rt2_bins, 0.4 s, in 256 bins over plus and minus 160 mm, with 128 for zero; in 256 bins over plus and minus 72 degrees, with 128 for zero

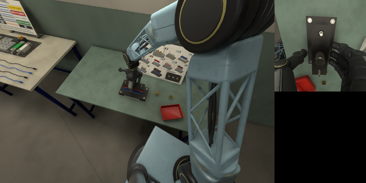R 391 518 121, 0 0 -100, 97 25 0, 70, tips 0 -52 176, 30 40 178, 0 41 178, -30 40 178. Camera -3 240 821, 43 27 -86, 53 -85 0

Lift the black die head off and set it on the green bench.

0 128 128 128 128 128 128 163 128 132 128 128 123 128 128 124 128 128 123 128
